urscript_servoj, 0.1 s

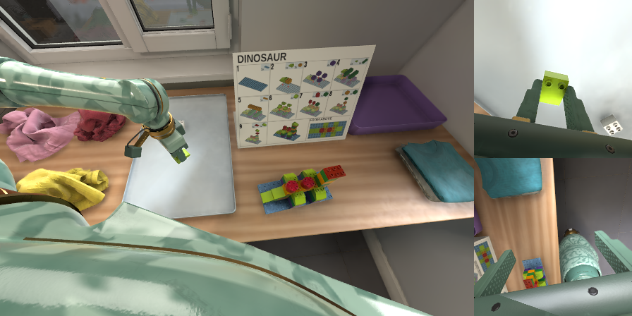R joints 164 77 -125 96 -137 149 -166, 416 -488 356, 0 0 -100, -85 -53 0, 110. L joints 102 70 -109 138 103 -92 71, 356 272 82, 1 0 -100, 45 89 0, 31. Torso joints 232. Base. Camera 175 21 508, 46 15 -87, 31 -95 0
servoj([2.8609, 1.3440, -2.1875, 1.6732, -2.3836, 2.6081, -2.8938]) # right
rq_move(0) # right
servoj([1.7886, 1.2192, -1.8994, 2.4102, 1.7931, -1.6069, 1.2324]) # left
rq_move(184) # left
set_torso([0.232])
set_base([0.000, 0.000, 0.0000])

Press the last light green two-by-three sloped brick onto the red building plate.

servoj([2.8630, 1.3448, -2.1877, 1.6739, -2.3852, 2.6110, -2.8956]) # right
servoj([1.8642, 1.0195, -1.9016, 2.3613, 1.8783, -1.6108, 1.3341]) # left
rq_move(207) # left
set_base([0.000, 0.000, -0.0003])
